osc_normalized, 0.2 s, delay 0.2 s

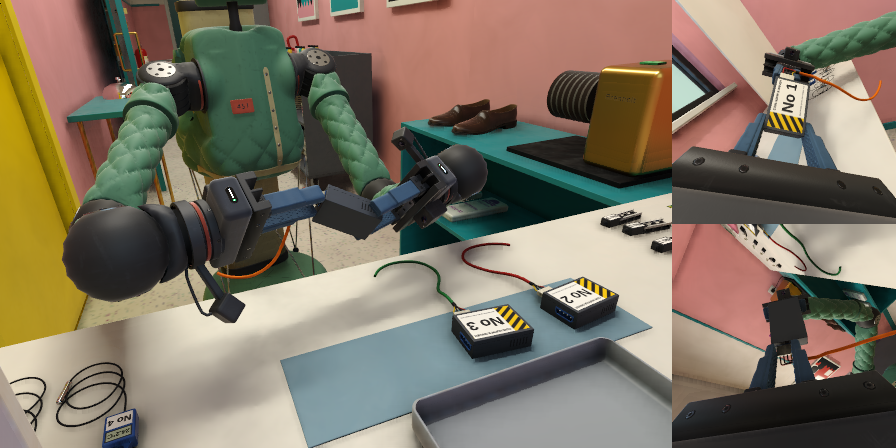R 984 -238 159, -11 99 -4, -62 -10 -78, 21. L 1000 -160 123, 24 -97 -3, -63 -13 -77, 50. Camera 1402 -429 343, -80 43 -42, 50 86 -5

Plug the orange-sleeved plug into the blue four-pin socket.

[-0.003, 0.003, -0.001, 0.000, 0.000, 0.000, 0.35, 0.000, 0.000, 0.000, 0.000, 0.000, 0.000, 0.28]
